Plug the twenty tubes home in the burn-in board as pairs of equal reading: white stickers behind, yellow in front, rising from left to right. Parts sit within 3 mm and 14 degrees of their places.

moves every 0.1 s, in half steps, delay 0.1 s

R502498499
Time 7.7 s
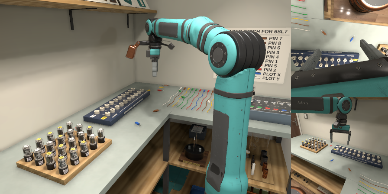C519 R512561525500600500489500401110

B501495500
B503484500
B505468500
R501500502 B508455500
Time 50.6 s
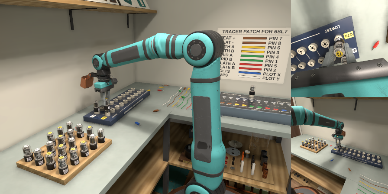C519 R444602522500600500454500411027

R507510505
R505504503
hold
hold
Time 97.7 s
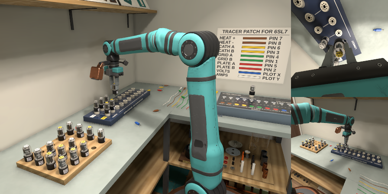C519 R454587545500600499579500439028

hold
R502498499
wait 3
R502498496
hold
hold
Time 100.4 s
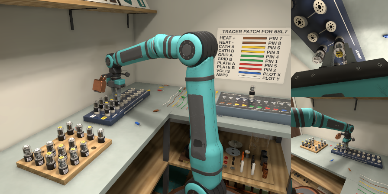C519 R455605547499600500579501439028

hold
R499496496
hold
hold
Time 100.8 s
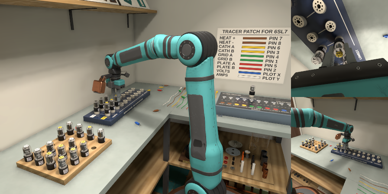C519 R455605546500600501579500439028

R502506499
R503518500
R504524502
R503520500
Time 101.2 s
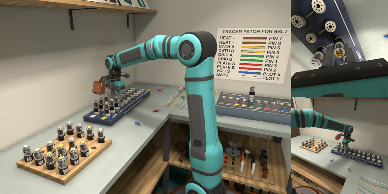C519 R455608546500600500579500439028

R502516499
R502514499
R502504499
R502494499
R502492499
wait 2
R502494499500500500510
R502498499500500500514
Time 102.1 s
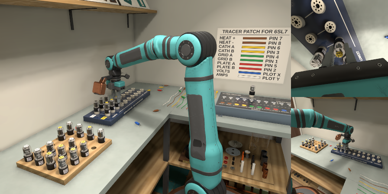C519 R455608547500600500579500439028

hold
R502496499
R502476499
R502454499
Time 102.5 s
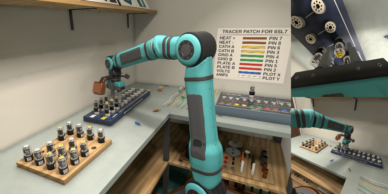C519 R455608547500600500579500439042

R503432497
R498424491
R476442457500494500500
R450470421500490500500
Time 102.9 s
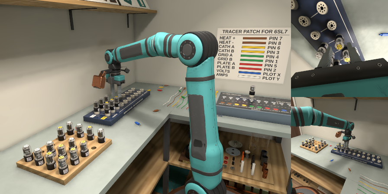C519 R455597546500600500579500439042

R435490398500488500500
R434496393500488500500
R434498393500488500500
R432500392498488501500
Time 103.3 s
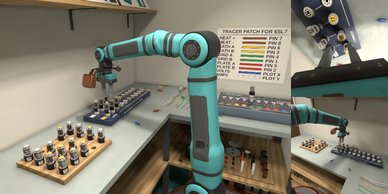C519 R444593530500600500583500445042

R432500392498488501500
R432500392498488501500
R432506392498486501500
R432514392498486501500
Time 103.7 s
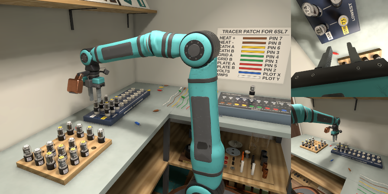C519 R431594510500600500587500451042

R434520393498488501500
R434522393498488501500
R432522395498488501500
R436522399498488501500
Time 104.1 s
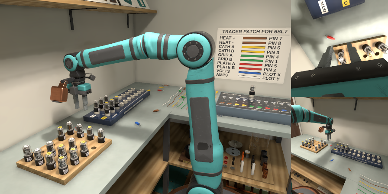C519 R418597490500600500591500459042

R455516428498492501500
R477508462498494501500
R494502487
hold
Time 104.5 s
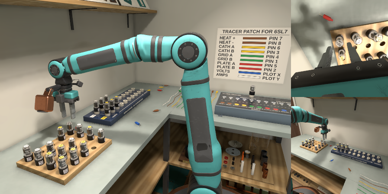C519 R408600476500600500594500465042

hold
R500498500
hold
hold
R503528497
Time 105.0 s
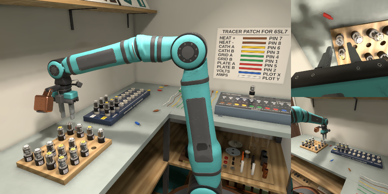C519 R408601475500600500594500465042

R503556497
R502568499
R502554499
R503534500
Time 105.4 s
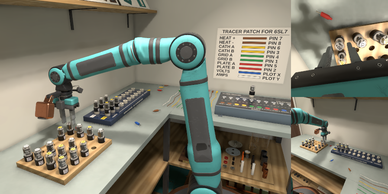C519 R408609475500600499594500465042

R504518499
hold
hold
hold
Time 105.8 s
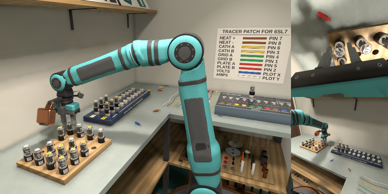C519 R408615475500600500594500465042

R500498500501500502460
R500498500500500500460
R502498499500500500464
hold
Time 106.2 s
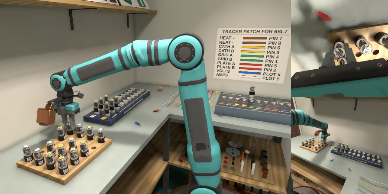C519 R408615475500600500594500465028

hold
hold
R502470499
R502440499
R502406499
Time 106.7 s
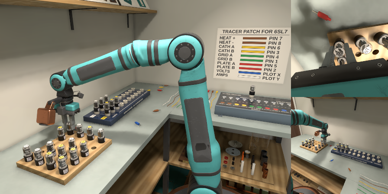C519 R408613475500600500594500465028

R504394505500502500500
R514394528500508500500
R525408556500516500500
R535440586500520500500
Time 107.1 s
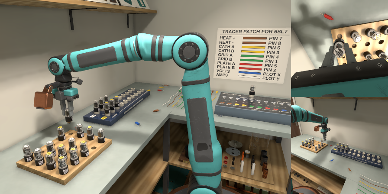C519 R409595477499600500593500463028

R542470606502520499500
R547490618502520499500
R549496620502520499500
R549498620503520500500
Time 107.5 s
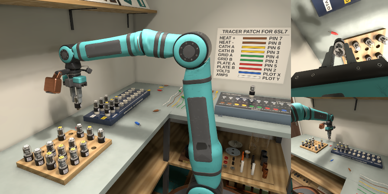C519 R416587495500600499587500451028

R549498620503520500500
R549498620503520500500
R547500618502520499500
R547500618502520499500
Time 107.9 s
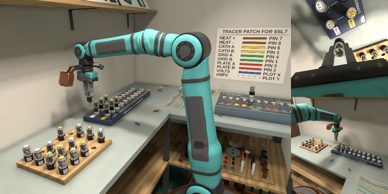C519 R425587518499600499580500440028

R547498618502520499500
R550498618502520499500
R549498620503520500500
R549500620503520500500
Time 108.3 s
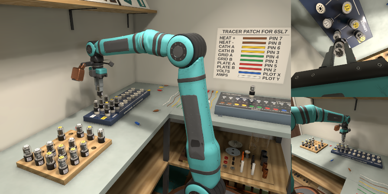C519 R434587541499600499571500430028

R545500612502518499500
R533500577502514499500
R517498541
R508496512
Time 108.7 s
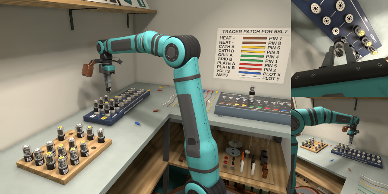C519 R442587562500600499562500422028

hold
R502498499
hold
hold
R501528502
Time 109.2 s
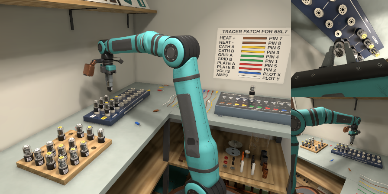C519 R442587564500600500562500421028

R502558506
R504576507
R504568505
R504550502
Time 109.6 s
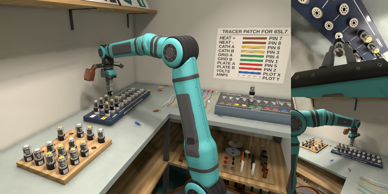C519 R442596565500600500562500421028

R503532500
R504518502
R505510503
R505506503
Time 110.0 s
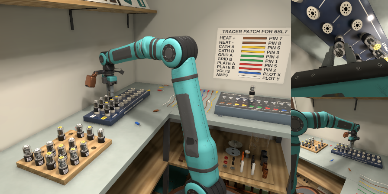C519 R443604566500600500562500421028

hold
hold
hold
R502506499
R500518497
